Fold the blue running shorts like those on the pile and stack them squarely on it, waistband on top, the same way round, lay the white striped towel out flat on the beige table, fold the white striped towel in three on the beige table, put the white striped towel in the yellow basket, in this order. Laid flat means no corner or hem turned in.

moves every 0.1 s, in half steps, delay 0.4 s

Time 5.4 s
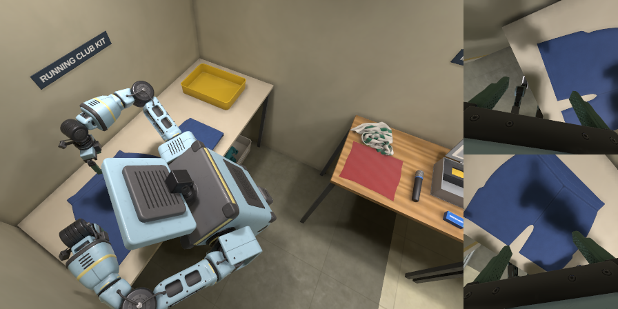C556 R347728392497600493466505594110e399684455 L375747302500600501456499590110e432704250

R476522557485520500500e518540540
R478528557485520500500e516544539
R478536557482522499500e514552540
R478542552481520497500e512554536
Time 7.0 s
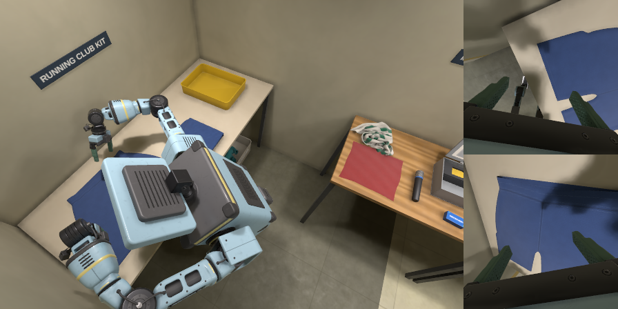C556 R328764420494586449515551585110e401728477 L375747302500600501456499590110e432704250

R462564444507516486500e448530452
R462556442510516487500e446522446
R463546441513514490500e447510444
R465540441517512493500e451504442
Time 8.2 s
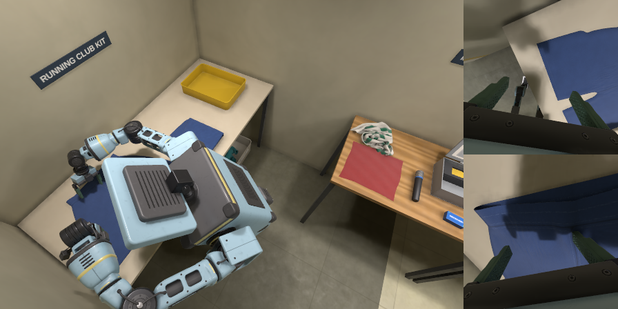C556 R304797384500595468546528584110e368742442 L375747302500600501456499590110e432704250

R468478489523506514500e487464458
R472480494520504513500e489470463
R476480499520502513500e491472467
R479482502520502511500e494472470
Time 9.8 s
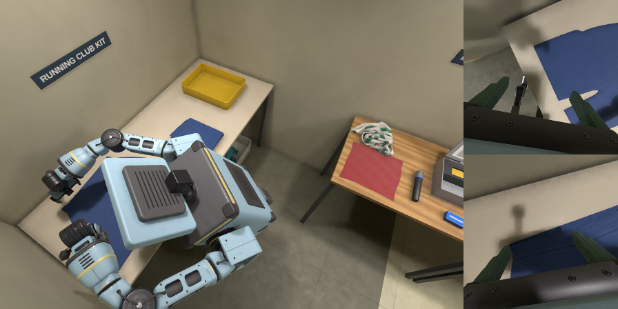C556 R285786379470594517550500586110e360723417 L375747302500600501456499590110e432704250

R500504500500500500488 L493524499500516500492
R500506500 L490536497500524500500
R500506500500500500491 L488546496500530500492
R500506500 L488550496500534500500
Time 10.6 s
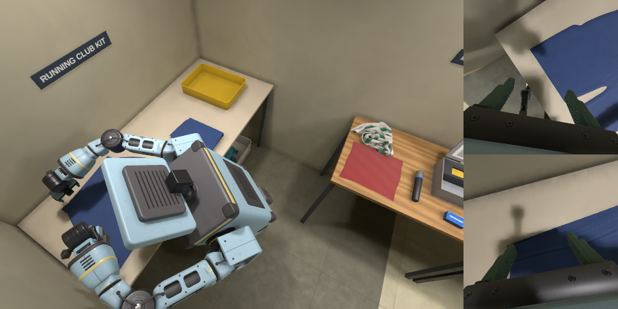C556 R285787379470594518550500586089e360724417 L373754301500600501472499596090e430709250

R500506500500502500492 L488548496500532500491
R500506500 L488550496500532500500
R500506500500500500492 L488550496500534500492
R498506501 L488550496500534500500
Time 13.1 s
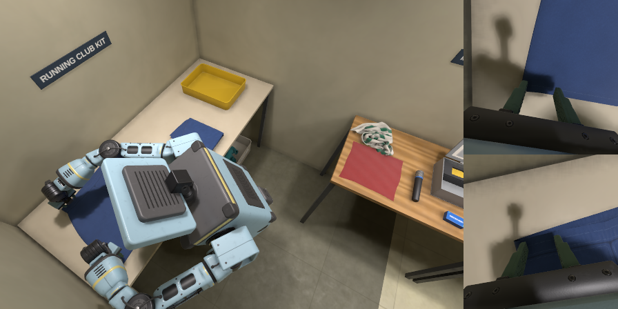C556 R282796369471594517546498589048e359731404 L366797297500600500545500589048e426733248

hold
hold
R498502501 L500502500
R498506501 L500506500
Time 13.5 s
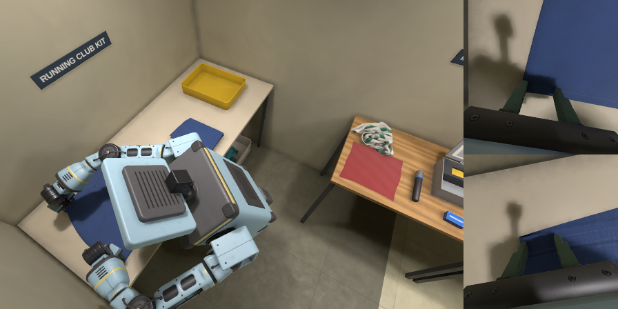C556 R281797367471594517545498589048e359732403 L367799296500600500544500590048e427734248

R498508501 L500508500
R498506501 L500506500
R498506501 L500506500
R498506501 L500506500
R498506501 L500508500
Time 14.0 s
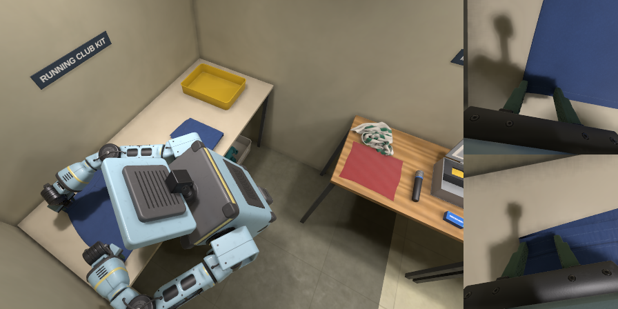C556 R281798367471594517545498589048e359732402 L367799296500600500545500590048e427735248

R498506501 L500508500
R498508501 L500508500
R498508501 L498506501
R498504501
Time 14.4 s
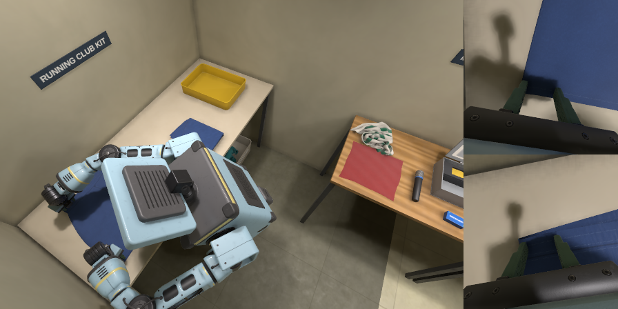C556 R281799367471594517545498589048e359733402 L367801296500600500545500590048e427735248

L500504500
hold
hold
R500502500
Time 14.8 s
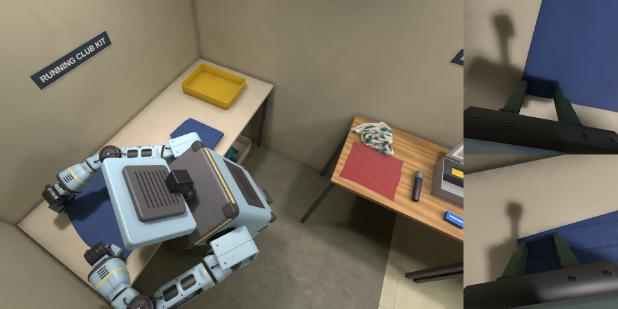C556 R280800367471594517545498589048e359734401 L367802296500600500545500590048e427736248

R498504501 L500506500
R496506501
R498508501
L500508500
hold
R498508501
hold
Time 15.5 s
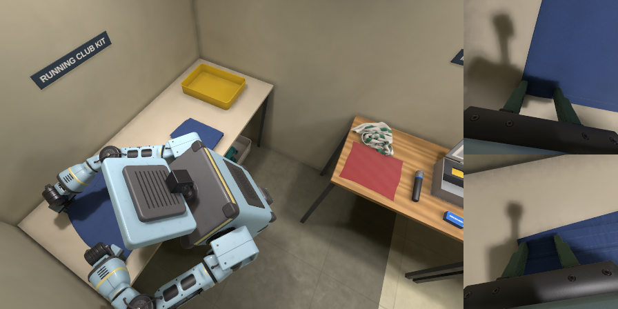C556 R280801368470594517545498589048e359734401 L367802296500600500545500590048e427736248

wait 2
R499508503502500499495 L501506502500500500496
R500508504 L501508504
R500508506502500499495 L501508504500500500495
R503508507 L502508506
R504508509502500499495 L502506506498500501495
R502508510 L503508507
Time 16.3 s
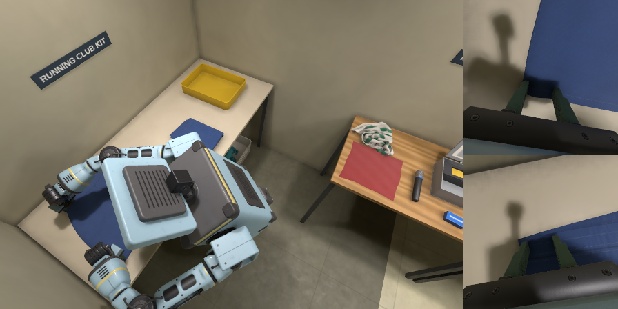C556 R280801368470594517545498589043e359734401 L367802296499600501545500590043e427736248

R501510508502500499495 L502508506500500500495
R501508508 L504508505
R503508507501500497495 L504508505499500498496
R504510509 L502508506
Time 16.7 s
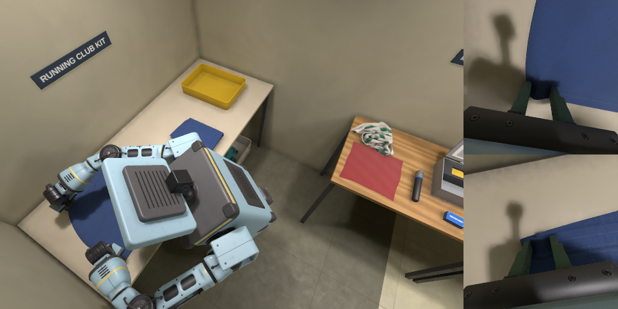C556 R281801369470594517545498589034e359734403 L368802297499600500545500590033e426736248

R502510510500502500495 L502506506500500500495
R502508510 L503508507
R501508508502500499495 L502508506500500500495
R501510508 L503506507
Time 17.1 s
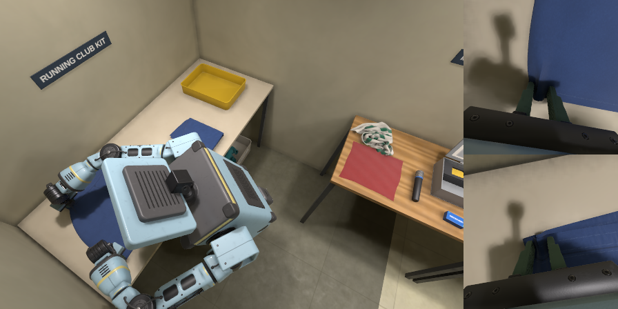C556 R281801370470594517545498590024e359734404 L368802298499600500545500589024e426736248

R503510507501500497495 L504508505499500498495
R504510509 L504508505
R503510507502500499497 L503508507500500500495
R501508508 L503508507
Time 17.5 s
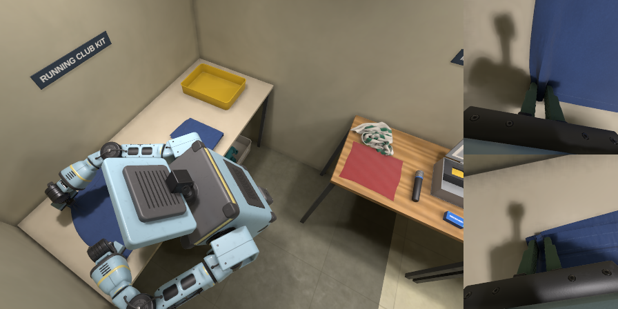C556 R281801371470594517545499589015e359733406 L369802299499600500545500589015e426736248

R501510508 L502506506500500500495
L501508504501500497495
L501508504501500497495
L501506502500500500495
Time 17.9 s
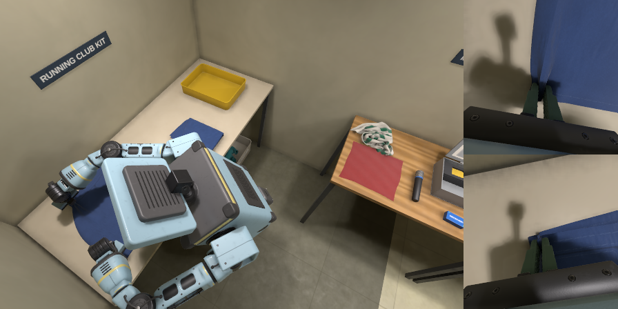C556 R282801372470594517545498589007e359733408 L369802300499600500545500590010e426736249

hold
L503508501
hold
hold
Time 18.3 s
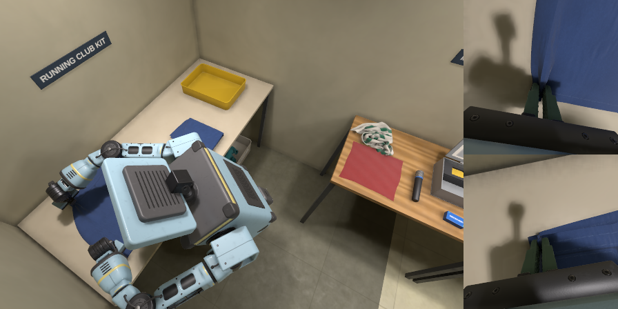C556 R282801372470594517545498589007e359733408 L369802301499600500544500590008e426736249

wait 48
R501502504496498501500 L501492504499500498500
R505494502491496506500 L503474507497498499500
R507484501489494509500 L504456511496498500500
R507476501486494512500 L506442515494496500500
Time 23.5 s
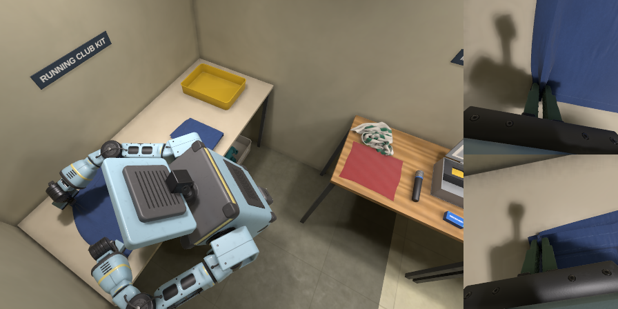C556 R282801372470594517545498589007e359733408 L369802301499600500544500590008e426736249

R507474501484494515500 L507440517494496500500
R506474504483492516500 L506442519494496500490
R504474505482492514500 L507446523492498501500
R503476507482494514500 L509448527490498502500
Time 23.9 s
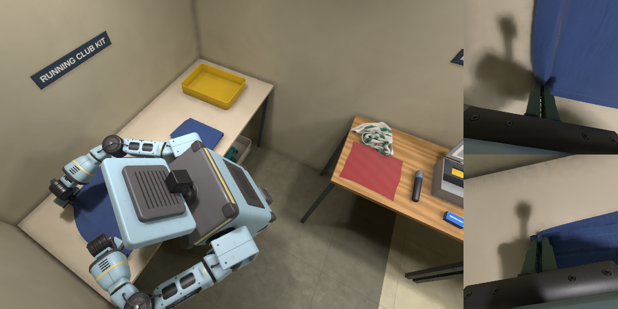C556 R283798372464593508541508591007e360730418 L370793303499600497543503590004e425731250

R502478510484494515500 L510450530490496502500
R503478512484494515500 L510452535489498500500
R501478513483494516500 L511454537489498500500
R498480516484494515500e521500546 L512458540489498500500
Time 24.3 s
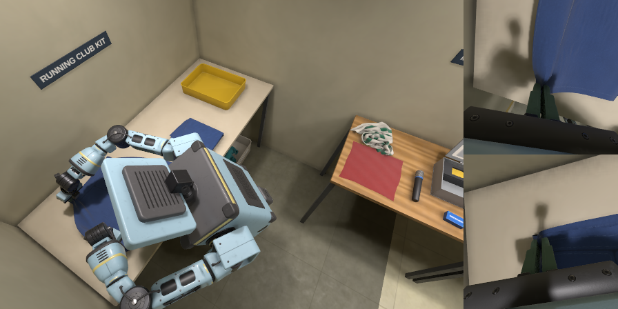C556 R285792373453588494535524591006e363729431 L372781308498600491541509591004e424723254

R498484516486494514500e521498541 L510464541492498501500
R497486514487496512500 L509470537494498500500
R496490512491498510500 L507476527494498500500
R497494510492498507500 L506484521
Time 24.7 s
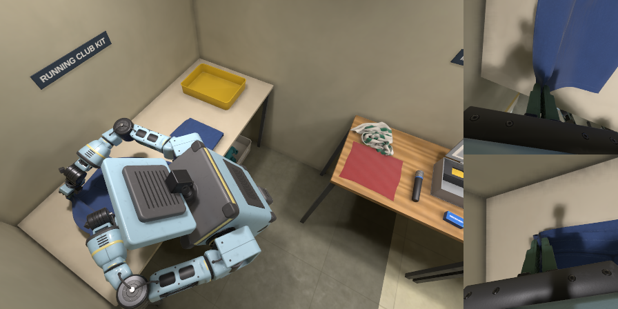C556 R285788376445582483528537588006e366729439 L374772315498599484539515591004e422718260

R500496504 L504492511
R501498502 L501498504498500501500
hold
hold
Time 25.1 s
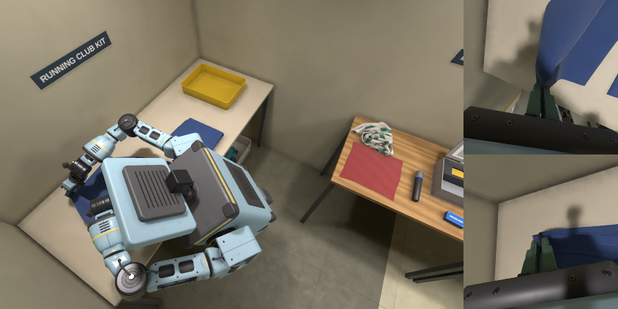C556 R284785379438575475522547586006e371730447 L376766323498598479538520590003e420713270

hold
hold
hold
hold
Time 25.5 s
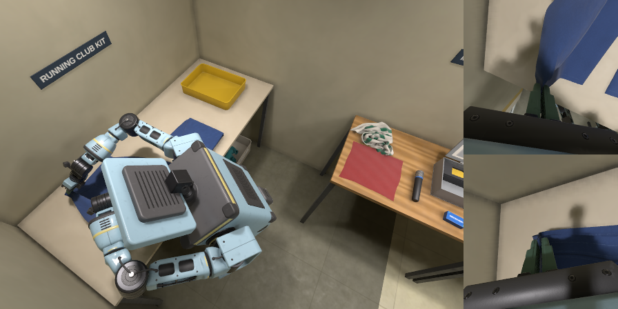C556 R284784379438574474521548585006e371730448 L376765323498598479538521590003e420712270

hold
hold
hold
hold
